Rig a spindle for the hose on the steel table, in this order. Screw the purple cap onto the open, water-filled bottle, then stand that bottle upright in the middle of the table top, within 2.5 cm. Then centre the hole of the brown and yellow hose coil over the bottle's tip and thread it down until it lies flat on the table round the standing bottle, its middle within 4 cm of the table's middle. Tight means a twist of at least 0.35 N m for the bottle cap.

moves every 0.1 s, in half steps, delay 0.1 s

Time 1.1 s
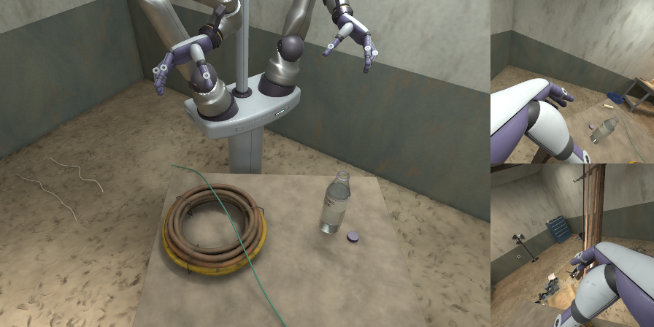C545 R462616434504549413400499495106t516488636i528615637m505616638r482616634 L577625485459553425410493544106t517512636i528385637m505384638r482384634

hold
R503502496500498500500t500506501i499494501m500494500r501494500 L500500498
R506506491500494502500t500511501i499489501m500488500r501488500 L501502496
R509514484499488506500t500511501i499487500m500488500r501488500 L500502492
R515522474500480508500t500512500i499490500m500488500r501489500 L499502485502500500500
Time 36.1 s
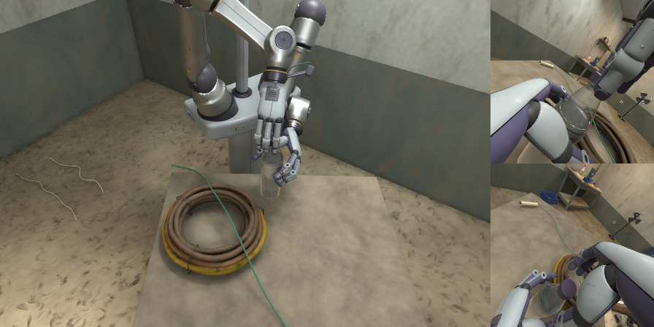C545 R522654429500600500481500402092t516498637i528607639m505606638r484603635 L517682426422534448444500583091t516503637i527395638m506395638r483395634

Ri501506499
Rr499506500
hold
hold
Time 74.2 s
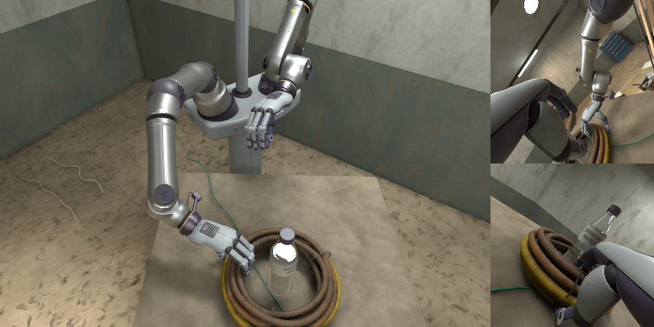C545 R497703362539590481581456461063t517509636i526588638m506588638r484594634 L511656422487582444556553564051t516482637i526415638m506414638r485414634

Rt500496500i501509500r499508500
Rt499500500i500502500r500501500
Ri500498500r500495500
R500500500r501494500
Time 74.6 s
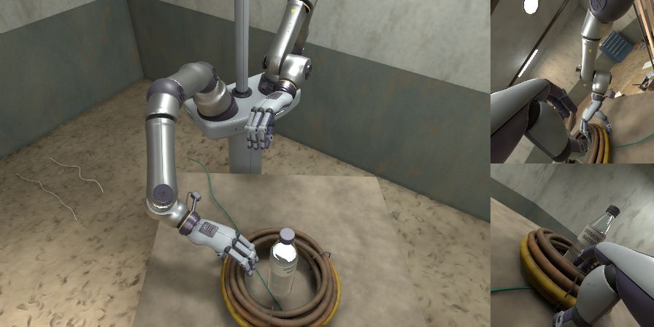C545 R497703362540590481581456461079t517504637i527599638m506599638r484603634 L511656422487582444556553564051t516482637i526415638m506414638r485414634

R500498500
R500488500t499501501r500498500
R500470500t500501500
R500456500
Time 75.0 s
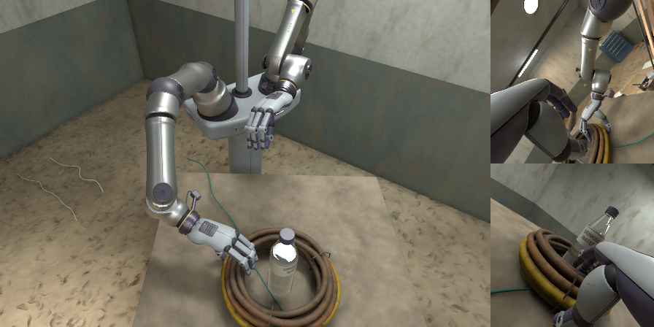C545 R497700362540590481581456461078t516504637i527599638m506599638r484599634 L511656422487582444556553564051t516482637i526415638m505414638r485414634

R500444500
R498438502
R491428504
R482422509
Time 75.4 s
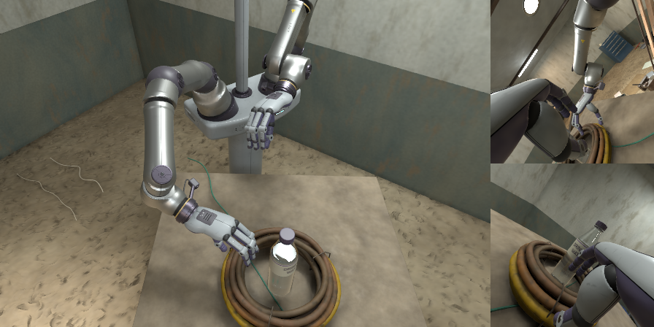C545 R497688362540590481581456461078t516505637i527599638m505599638r484599634 L511656422487582444556553564051t516482637i526415638m506414638r485414634

R471418515
R459420520
R444428528
R433438531
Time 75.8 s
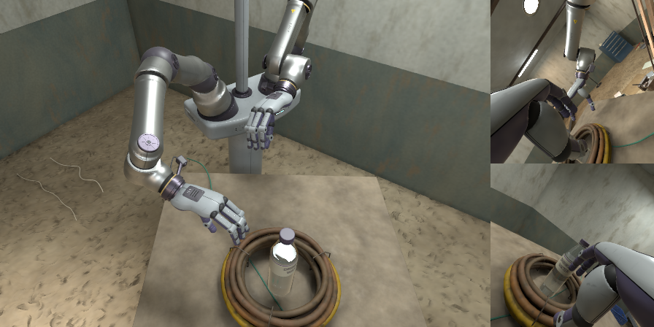C545 R487669367540590480581455461078t516505637i527599638m505599638r484599634 L511656422487582444556553564051t516482637i526415638m505414638r485414634

R428444533
R435450532
R453464523
R473478513
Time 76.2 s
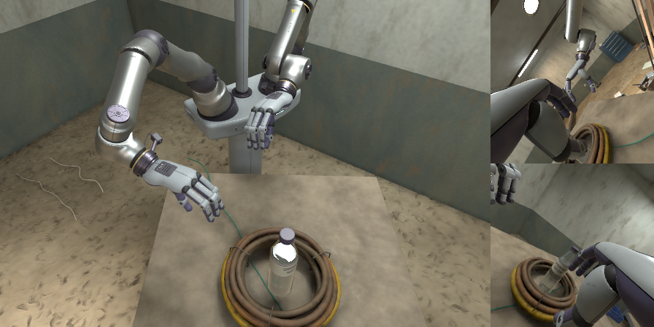C545 R474659373540589480581455461078t516505637i527599638m506599638r484599634 L511656422487582444556553564051t516482637i526415638m505414638r485414634

R489492504
R496498501
hold
hold
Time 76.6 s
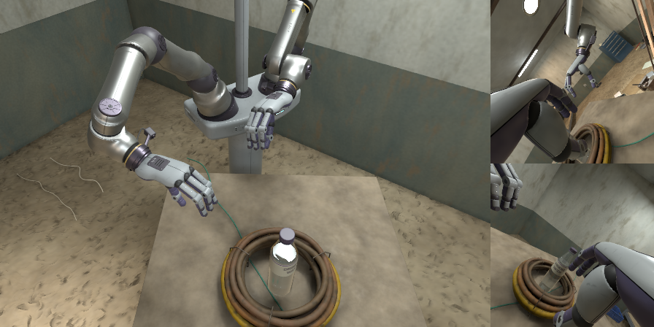C545 R472658374540590481581456461078t516505637i527599638m505599638r484599634 L511656422487582444556553564051t516482637i526415638m506414638r485414634

hold
hold
hold
hold
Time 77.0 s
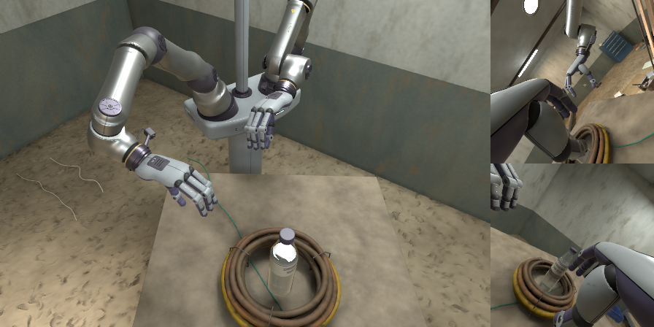C545 R472658374540590481581456461078t516505637i527599638m506599638r484599634 L511656422487582444556553564051t516482637i526415638m505414638r485414634

hold
hold
hold
hold
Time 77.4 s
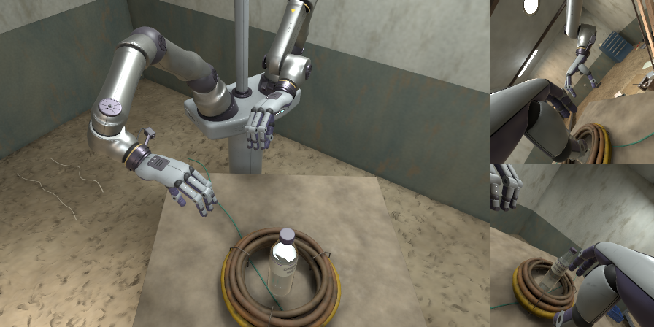C545 R472658374540590481581456461078t516505637i527599638m506599638r484599634 L511656422487582444556553564051t516482637i526415638m505414638r485414634

done
